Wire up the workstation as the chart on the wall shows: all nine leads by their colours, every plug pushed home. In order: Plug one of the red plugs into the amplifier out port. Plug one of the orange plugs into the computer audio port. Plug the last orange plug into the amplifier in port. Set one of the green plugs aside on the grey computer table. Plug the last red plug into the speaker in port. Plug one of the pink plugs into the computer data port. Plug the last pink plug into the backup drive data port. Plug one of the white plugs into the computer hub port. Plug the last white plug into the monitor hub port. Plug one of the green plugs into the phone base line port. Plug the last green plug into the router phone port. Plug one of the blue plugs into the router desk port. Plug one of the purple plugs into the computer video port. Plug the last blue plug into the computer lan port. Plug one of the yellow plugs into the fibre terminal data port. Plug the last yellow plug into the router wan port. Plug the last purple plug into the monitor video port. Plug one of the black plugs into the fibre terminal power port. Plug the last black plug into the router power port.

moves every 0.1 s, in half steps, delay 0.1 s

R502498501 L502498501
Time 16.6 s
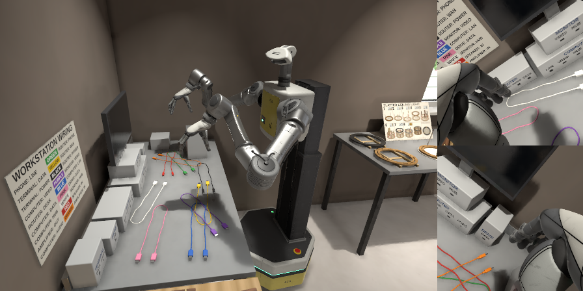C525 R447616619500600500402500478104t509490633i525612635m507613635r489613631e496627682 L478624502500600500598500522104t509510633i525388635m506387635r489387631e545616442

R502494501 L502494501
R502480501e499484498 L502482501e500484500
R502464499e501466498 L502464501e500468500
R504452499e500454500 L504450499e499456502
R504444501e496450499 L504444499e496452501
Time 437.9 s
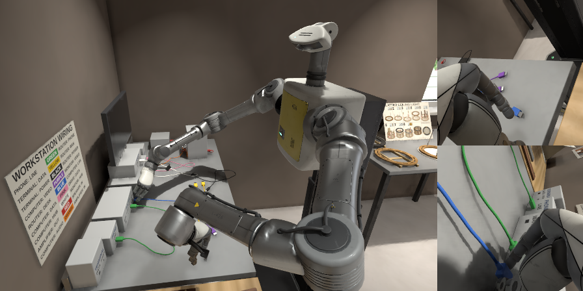C525 R408686495446584489514496401005t516536633i517566635m507549567r489546560e501615567 L490660388492600504454500411019t515474634i516425635m507453580r489457571e550583323

Rt503515496i503484495
Rt503518494i503482494
Rt503520493i503480493
Rt505531486i506469485m500500501r500500501
R498498500t506539480i508461479
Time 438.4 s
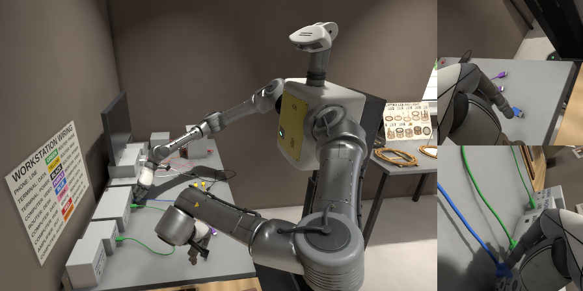C525 R408686495446584489514496401005t516537634i517566635m507549567r489546560e501615567 L490660388492600504454500411019t515474634i516425635m507453580r489457571e550583323

R494498499t506539480i508460478
R492496498t506539479i509460477
R488496498t506539479r500500499
R486498497500500500500t506539480
R484496497t506538480i509459477
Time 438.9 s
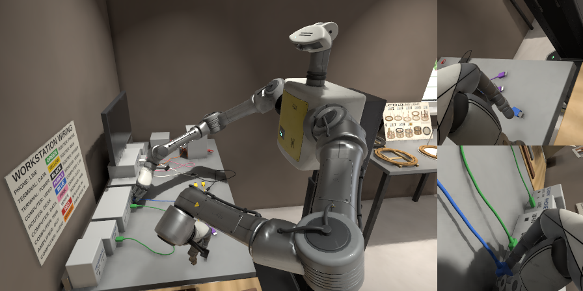C525 R407686495447584489514496401003t517538633i517566635m507549568r489546560e500615565 L490660388492600504454500411019t515474634i516425635m507453580r489457571e550583323

R480496496t506538480
Rt506538480
R488498498t505539479
R492498498t505539479
R498498498t505539479
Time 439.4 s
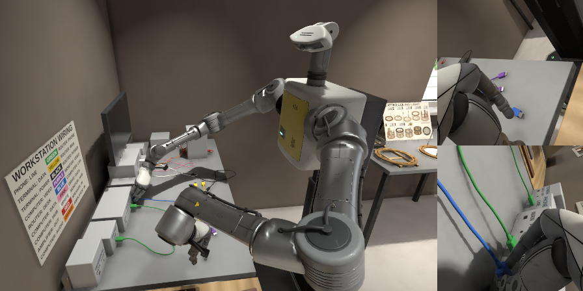C525 R405686495447584489514496401003t517538633i517566635m507549568r489546560e499614563 L490660389492600504454500411019t515474634i516425635m507453580r489457571e550583323

R502498498t505539479
R504498499t505539479
R504498499t505539479
Rt505539479
Rt505539479
Rt505539479
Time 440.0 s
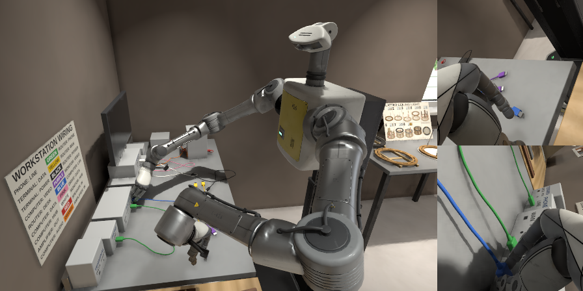C525 R406686495447584489514496401004t516537633i517566635m507549568r489546560e499615565 L490660388492600504454500411019t515474634i516425635m507453580r489457571e550583323

Rt505539479
Rt502521492i504478491
Rt500499500i500499500
Ri500501500
Ri500501500
Rt500501500i500501500
Ri500501500
Rt500497499i500505499r500500501
Rt499492500i500507500m500500502r500498505
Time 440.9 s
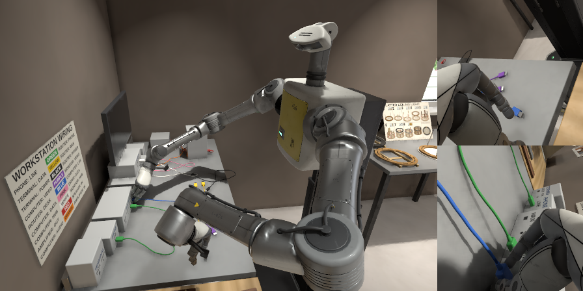C525 R406686495447584489514496401008t516534634i517568635m507549568r489546560e500615565 L490660388492600504454500411019t515474634i516425635m507453580r489457571e550583323

Rt499491500i500505500m500497505r500497507
Rt499495501m500500506r500498507
R504498501t500499500i500499500m500500507r500499506
Rt500501500m499500507
R506490501m499499504
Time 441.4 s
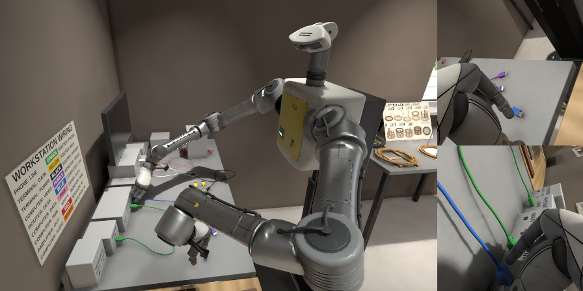C525 R406686495447584489514496401018t515527634i517574635m507548576r489543570e500615565 L490660388492600504454500411019t515474634i516425635m507453580r489457571e550583323

R510476502m500500502r500500501e497484514
R525458499500494500500m500500501
R544444493500482500500
R567452481500468500500m500500501
R584472466500454500500
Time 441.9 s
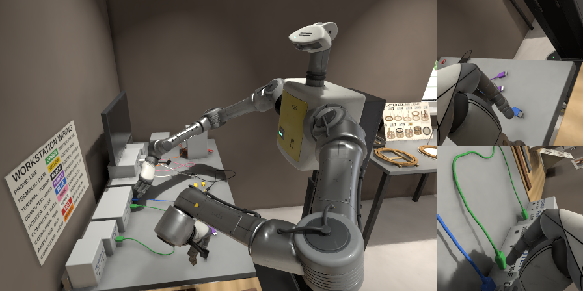C525 R413677493447584485522496403017t515527634i517573635m507547579r489543571e501610571 L490660388492600504454500411019t515474634i516425635m507453580r489457571e550583323

R592490458500446498500
R588496457500442498500
R582498460500440498500
R577498463500442500500
R575498462500442500500e480498467
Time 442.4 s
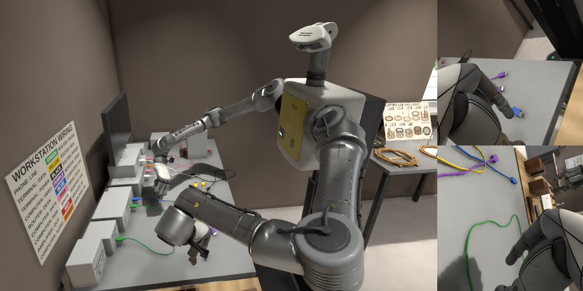C525 R436675482460584462567498426017t515527634i517573635m507547580r489543571e502610573 L490660388492600504454500411019t515474634i516425635m507453580r489457571e550583323

R573498464500442498500e474496460
R570498465500442498500
R571500463500442498500
R571498463500442500500
R571498461502442500500
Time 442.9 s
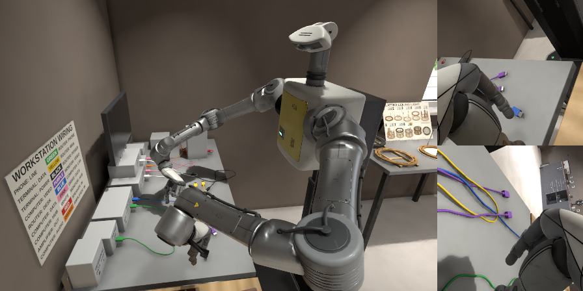C525 R458675471487583446597499475017t515527634i517573635m507547580r489543571e496610563 L490660388492600504454500411019t515474634i516425635m507453580r489457571e550583323

R574498460502442500500
R574498460500442500500e474496438
R576498458500442500500
R583498456500442498500
R585500454500444498500
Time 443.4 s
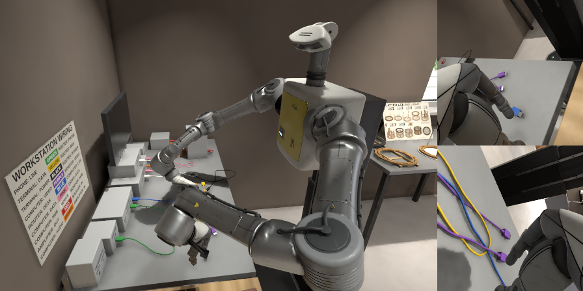C525 R480675460516583447596499528017t515527634i517573635m507547580r489543571e491610548 L490660388492600504454500411019t515474634i516425635m507453580r489457571e550583323

R583502456500448500500
R573506462500458502500
R557514471500470500500
R536514483500482500500
R516506493500492500500
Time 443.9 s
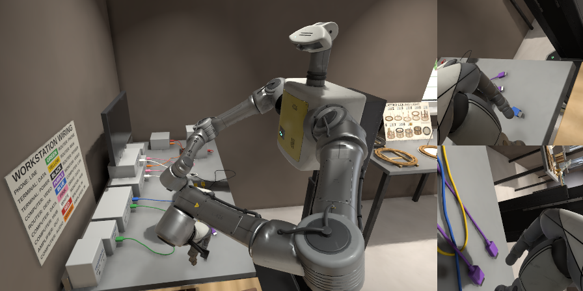C525 R497677451532583455581500558017t515527634i517573635m507547580r489543571e490613535 L490660388492600504454500411019t515474634i516425635m507453580r489457571e550583323

hold
hold
hold
hold
R504526501e502506490
R506552501502502502500
